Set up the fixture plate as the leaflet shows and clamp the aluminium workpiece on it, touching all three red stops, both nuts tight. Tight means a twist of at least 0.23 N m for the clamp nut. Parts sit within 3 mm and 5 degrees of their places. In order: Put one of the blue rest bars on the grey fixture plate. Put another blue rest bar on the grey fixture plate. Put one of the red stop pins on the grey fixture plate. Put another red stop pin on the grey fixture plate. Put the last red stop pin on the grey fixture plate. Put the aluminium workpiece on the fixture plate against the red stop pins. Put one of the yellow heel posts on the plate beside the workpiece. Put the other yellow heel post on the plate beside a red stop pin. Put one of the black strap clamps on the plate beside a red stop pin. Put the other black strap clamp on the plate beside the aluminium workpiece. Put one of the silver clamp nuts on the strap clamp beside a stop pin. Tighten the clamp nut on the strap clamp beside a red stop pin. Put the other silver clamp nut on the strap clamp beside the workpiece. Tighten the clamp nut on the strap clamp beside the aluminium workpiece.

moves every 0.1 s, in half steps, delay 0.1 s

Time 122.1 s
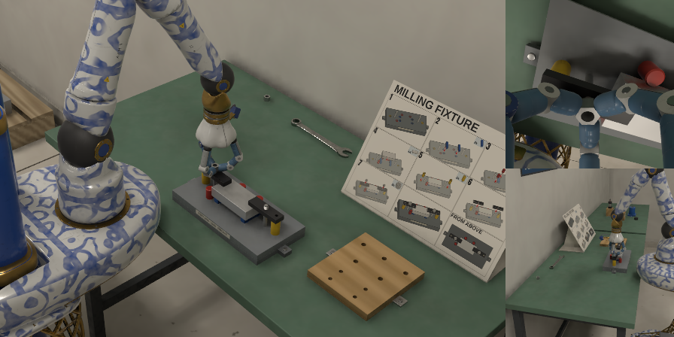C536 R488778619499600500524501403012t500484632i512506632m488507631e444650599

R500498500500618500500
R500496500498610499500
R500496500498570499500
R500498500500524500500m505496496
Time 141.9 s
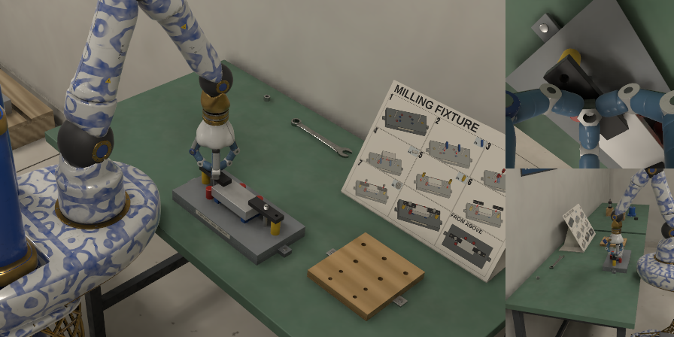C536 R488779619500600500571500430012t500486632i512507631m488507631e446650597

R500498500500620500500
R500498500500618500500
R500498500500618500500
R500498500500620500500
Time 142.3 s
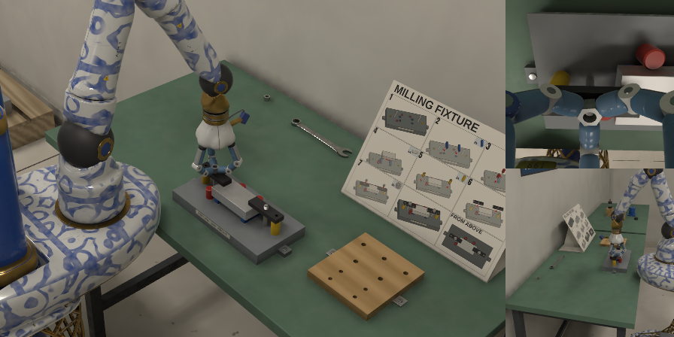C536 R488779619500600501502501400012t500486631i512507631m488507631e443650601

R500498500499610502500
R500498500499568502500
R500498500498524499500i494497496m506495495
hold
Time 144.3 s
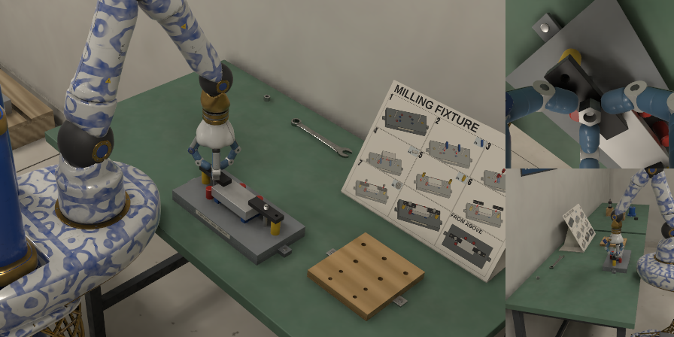C536 R488779619500600500598500479023t500480632i517510632m483510632e447650596

R500500500500388500500
R501500498500388500500
R500500500500386500500
R500498500500386500500
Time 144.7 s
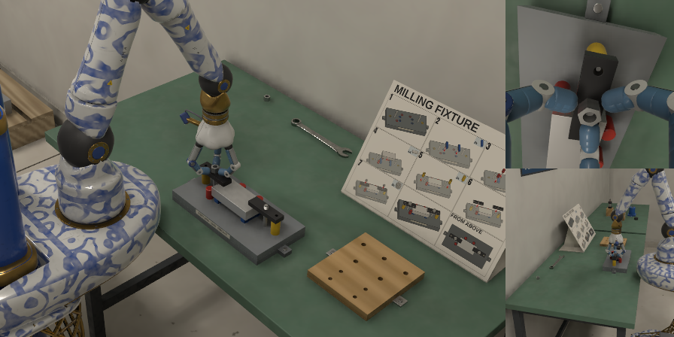C536 R488779619500600500581500559024t500480633i517510633m483510632e449650593

R500498500500386500500
R500500500500386500500
R500500500500386500500
R500500500500388500500
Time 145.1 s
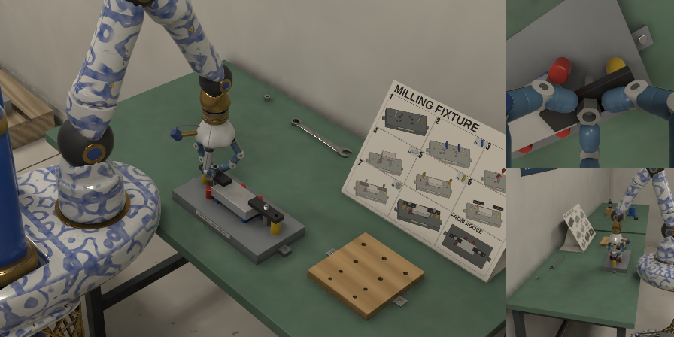C536 R488779619500600500497500600024t500480633i518510633m483510632e451650590

R500500500500390500500
R500500500500386500500
R500500500500386500500
R500498500500386500500
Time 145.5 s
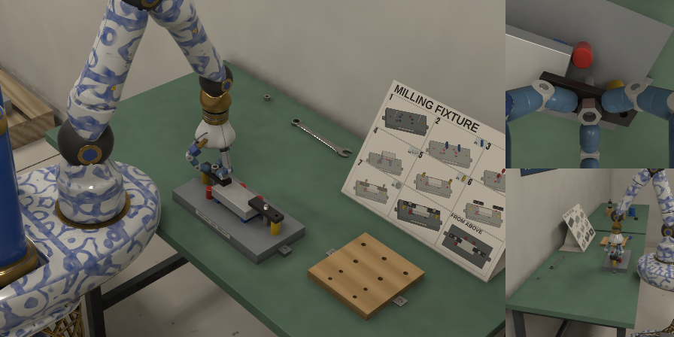C536 R488779619500600500423500564024t500480633i518510633m483510632e453650587

R500498500500386500500
R500500500500388500500
R500500500500394500500
R500500500500434500500
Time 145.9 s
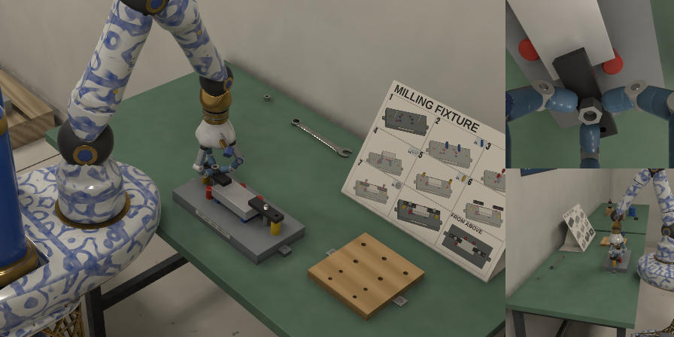C536 R488779619500600500400500497024t500480633i518510633m483510632e456651583

hold
hold
hold
R501500498502504501500t500505500i495498500m504498501
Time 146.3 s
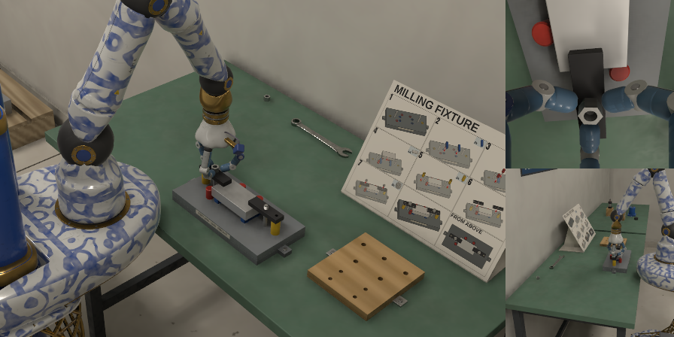C536 R488779619500600500401500487024t500480633i517510633m483510632e456651583

R501500498502508501500
Rt500505500m504498500
R499500502500510500500t500501499i498499499m502499499
R499500502500550500500t500503498i495497497m505497497
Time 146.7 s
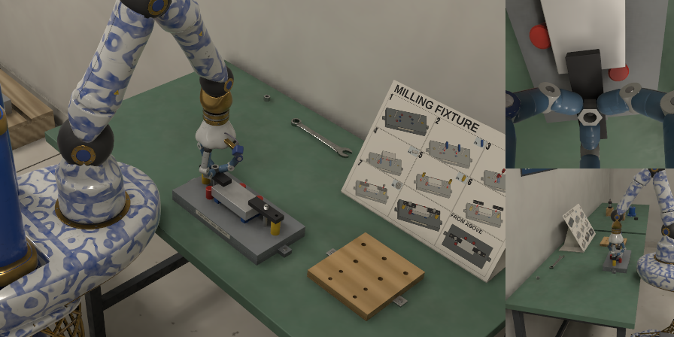C536 R488779619500600501400500497015t500485632i514508633m486508632e456651583

R500500500500594500500t500505496i492495494m507495494
R500500500498614499500
R500498500498618499500t500505497i492496495m507496495
R500498500500618500500i492497495
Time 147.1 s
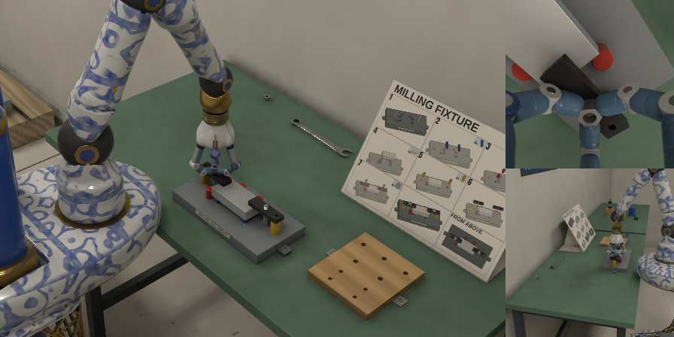C536 R488779619500600500431500573012t500486632i513507632m488507631e453650586

R500498500500618500500
R500498500499618502500
R500498500499620502500
R500498500500618500500
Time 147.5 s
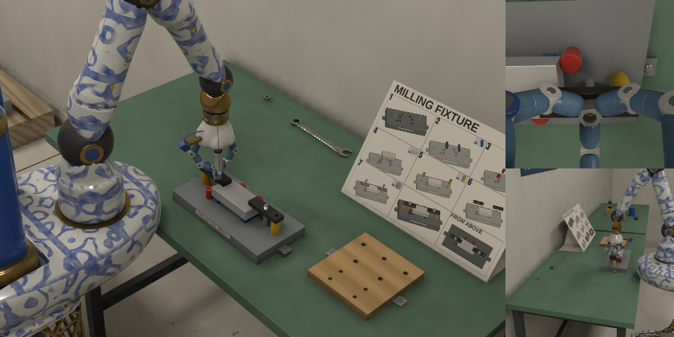C536 R488779619500600500502500600012t500486632i512507632m488507631e451650590

R500498500500618500500
R500498500500618500500
R500498500500616500500
R500498500500618500500i493497495m506496496
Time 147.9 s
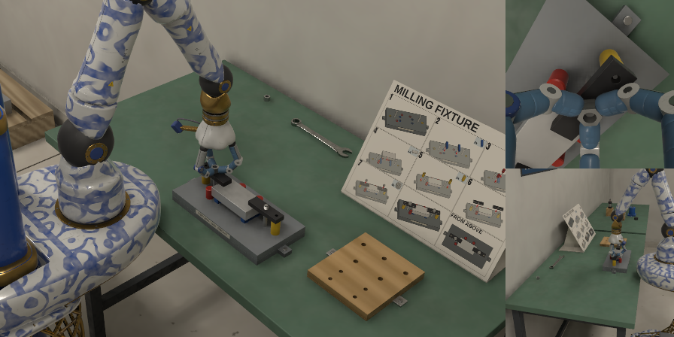C536 R488779619500600500585500552012t500486632i512507632m488507631e449650593

R500498500500618500500
R500498500500618500500
R500498500500618500500
R500498500500616500500
